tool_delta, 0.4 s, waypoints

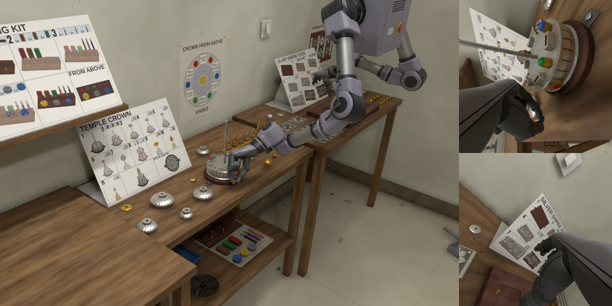R 510 700 2161, 14 92 37, -52 -25 82, 96, tips 15 -12 123, 26 105 124, 5 106 125, -16 106 122, -40 102 103. L 62 835 1432, -18 76 -62, 96 0 -28, 2, tips 14 -34 125, 21 -58 126, 5 -44 66, -12 -41 59, -27 -38 53. Base. Camera 888, 2 45 89, 100 -5 0

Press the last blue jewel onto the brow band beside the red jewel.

R500500500t500500500 L482499478509459543498t502494498i499507498m500500500r500499500l500500500 B500500500
